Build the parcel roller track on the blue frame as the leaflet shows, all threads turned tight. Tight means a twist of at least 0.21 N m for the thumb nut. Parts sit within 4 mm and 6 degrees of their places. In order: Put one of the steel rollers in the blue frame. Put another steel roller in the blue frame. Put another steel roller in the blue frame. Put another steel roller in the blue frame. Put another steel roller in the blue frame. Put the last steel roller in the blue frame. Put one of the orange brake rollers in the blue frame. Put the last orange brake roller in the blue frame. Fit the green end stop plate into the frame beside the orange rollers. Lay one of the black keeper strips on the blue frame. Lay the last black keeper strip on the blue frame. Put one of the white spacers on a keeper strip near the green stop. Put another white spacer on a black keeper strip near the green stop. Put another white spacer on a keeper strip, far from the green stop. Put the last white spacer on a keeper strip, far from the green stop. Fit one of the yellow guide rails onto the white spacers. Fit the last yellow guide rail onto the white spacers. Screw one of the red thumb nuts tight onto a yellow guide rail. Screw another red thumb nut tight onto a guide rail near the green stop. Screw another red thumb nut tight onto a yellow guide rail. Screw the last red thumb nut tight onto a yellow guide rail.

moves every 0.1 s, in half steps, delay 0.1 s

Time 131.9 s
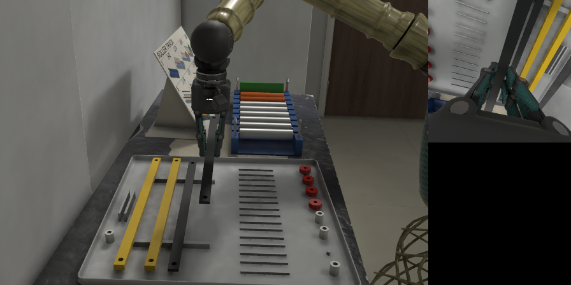C524 R500608487499600499400499503020e547523593

R521472604e547492591
R521482607e549500592
R521488607e552504592
R523492608e556508590
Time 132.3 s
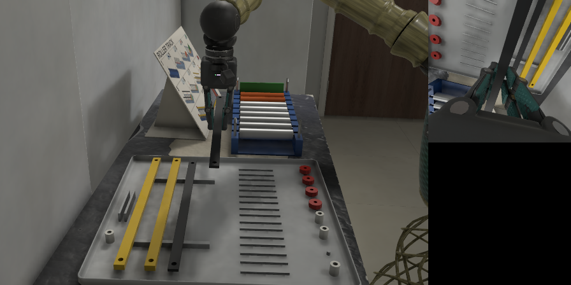C524 R504602510499600499400499503020e557521613

R523494608e558512587
R523498608501502498500e561516586
R522500610e562522585
R522500610e564526581
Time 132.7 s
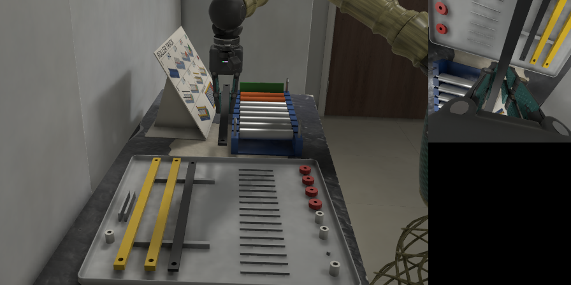C524 R508601534500600499400500504020e570524633

R523502608e568528577
R523502608e570530573
R523502608e573532570
R523500608e573534566
